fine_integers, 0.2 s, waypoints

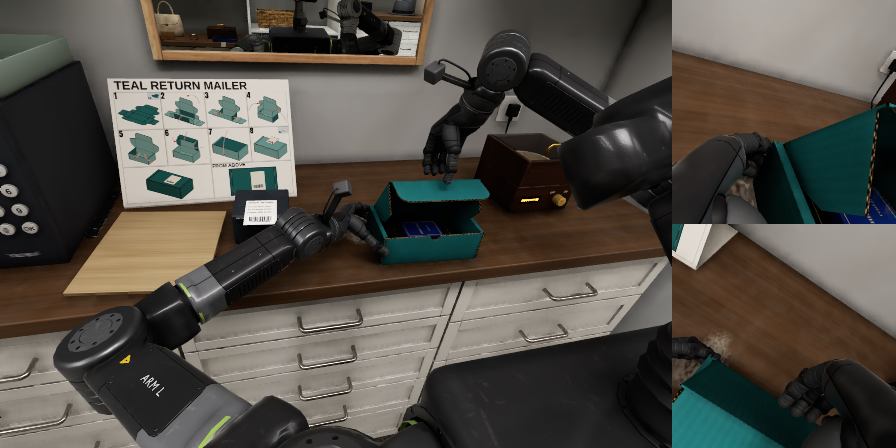R 537 -100 185, -25 10 -96, 96 -5 -26, 61, tips 15 9 124, 21 85 126, 4 85 125, -12 86 121, -26 84 111. L 547 5 44, -5 -87 -50, -100 5 0, 96, tips 14 21 118, 22 -119 117, 4 -117 120, -12 -112 119, -28 -108 99. Base. Camera -16 250 485, 79 -21 -58, -22 -97 6
53666,-9982,18527,-21079,-19744,1692,6137,1495,882,12434,2078,8538,12561,392,8501,12546,-1206,8574,12148,-2628,8389,11058,54697,483,4406,15300,-16145,8872,9600,1409,2062,11802,2168,-11862,11690,430,-11656,11962,-1207,-11167,11883,-2779,-10843,9924,0,0,0

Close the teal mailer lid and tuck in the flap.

52920,-9730,17409,-21159,-19838,1515,6173,1502,923,12433,2066,8539,12562,387,8453,12546,-1211,8626,12146,-2712,8809,10911,54679,469,4390,15301,-16135,8829,9600,1449,1216,12093,2047,-11002,11981,405,-11148,12104,-1201,-11177,11878,-2782,-10848,9921,3,-3,2
